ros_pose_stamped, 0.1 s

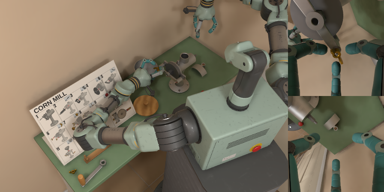R 593 -213 268, 0 0 -100, 62 -79 0, 68, tips 0 -42 146, 37 21 146, -36 21 147. L 533 40 163, 41 -91 -9, -4 8 -100, 36, tips 0 27 133, 22 -13 133, -22 -12 133. Base. Camera -385 472 1227, 57 -22 -79, -36 -93 0
right_pose: {position: {x: 0.5931, y: -0.2134, z: 0.2681}, orientation: {x: 0.945, y: 0.326, z: -0.001, w: 0.002}}
right_gripper: {position: 0.0684}
right_thumb: {thumb_x: 0.0000, thumb_y: -0.0419, thumb_z: 0.1465}
right_index: {index_x: 0.0369, index_y: 0.0213, index_z: 0.1464}
right_middle: {middle_x: -0.0364, middle_y: 0.0211, middle_z: 0.1468}
left_pose: {position: {x: 0.5328, y: 0.0398, z: 0.1626}, orientation: {x: -0.158, y: 0.721, z: -0.661, w: 0.139}}
left_gripper: {position: 0.0363}
left_thumb: {thumb_x: 0.0000, thumb_y: 0.0274, thumb_z: 0.1334}
left_index: {index_x: 0.0222, index_y: -0.0128, index_z: 0.1333}
left_middle: {middle_x: -0.0222, middle_y: -0.0123, middle_z: 0.1328}
base: {forward: 0.0000, left: 0.0000, turn_left: 0.000}

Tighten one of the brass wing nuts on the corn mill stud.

right_pose: {position: {x: 0.5928, y: -0.2133, z: 0.2685}, orientation: {x: 0.945, y: 0.326, z: 0.000, w: 0.002}}
right_gripper: {position: 0.0681}
right_thumb: {thumb_x: 0.0000, thumb_y: -0.0422, thumb_z: 0.1463}
right_index: {index_x: 0.0365, index_y: 0.0212, index_z: 0.1463}
right_middle: {middle_x: -0.0362, middle_y: 0.0209, middle_z: 0.1461}
left_pose: {position: {x: 0.5321, y: 0.0386, z: 0.1667}, orientation: {x: -0.155, y: 0.734, z: -0.648, w: 0.130}}
left_gripper: {position: 0.0725}
left_thumb: {thumb_x: 0.0000, thumb_y: 0.0454, thumb_z: 0.1464}
left_index: {index_x: 0.0392, index_y: -0.0228, index_z: 0.1463}
left_middle: {middle_x: -0.0382, middle_y: -0.0223, middle_z: 0.1458}
base: {forward: -0.0001, left: -0.0001, turn_left: 0.000}
